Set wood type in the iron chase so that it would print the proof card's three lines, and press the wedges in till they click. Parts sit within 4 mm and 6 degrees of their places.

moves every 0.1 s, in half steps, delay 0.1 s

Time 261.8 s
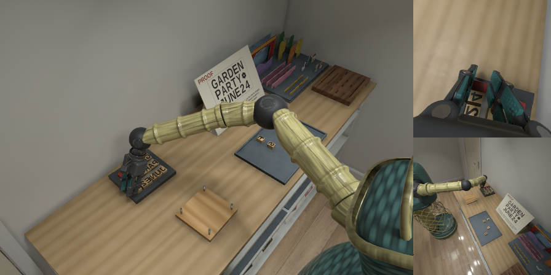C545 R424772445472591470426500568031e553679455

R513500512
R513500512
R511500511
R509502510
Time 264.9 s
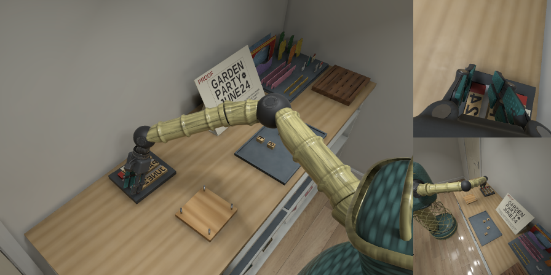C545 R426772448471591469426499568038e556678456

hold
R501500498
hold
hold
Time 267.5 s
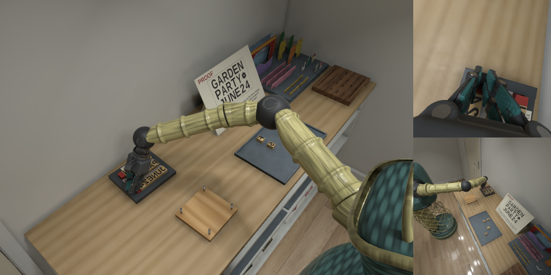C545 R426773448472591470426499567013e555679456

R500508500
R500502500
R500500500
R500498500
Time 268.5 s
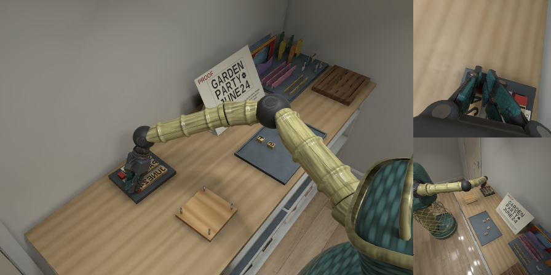C545 R426772448471591469426500567013e556679456

R503424493507500494540e504446495
R507404483511500489540e500426489
R512400477517500485521e491408479
R514406471521498480500e480402468
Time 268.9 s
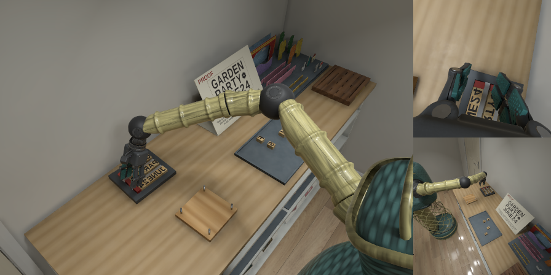C545 R428755446477594475426499568063e557668455

R516418470522498477500e475410462
R512436475521500480500
R512456481518500483500
R507474488511500489500
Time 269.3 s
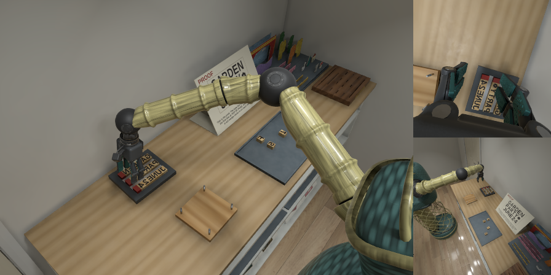C545 R431740440490599490426499567070e553648448

R502488494505500493500
R501496498
hold
R501500498
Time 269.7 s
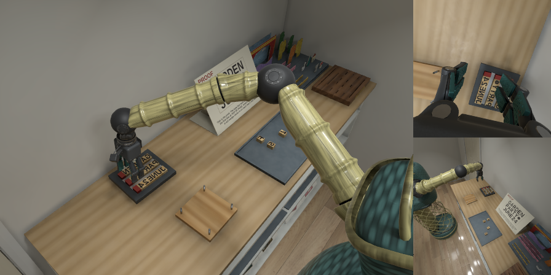C545 R432737439494600494426500567070e550643445

hold
hold
hold
hold
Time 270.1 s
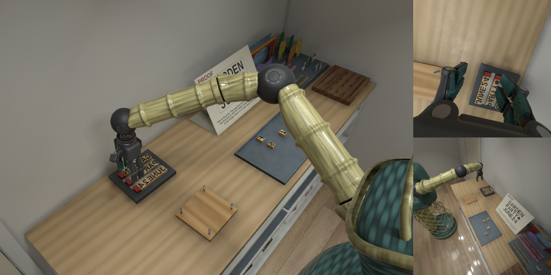C545 R432737439494600494426500567070e550643445

hold
hold
hold
hold
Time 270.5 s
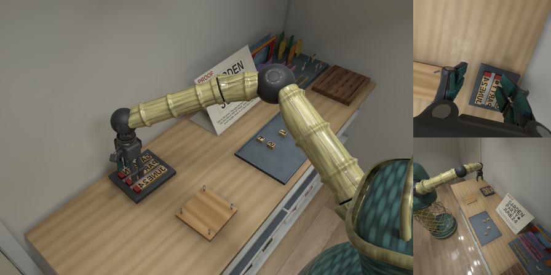C545 R432737439494600494426500567070e550643445

done
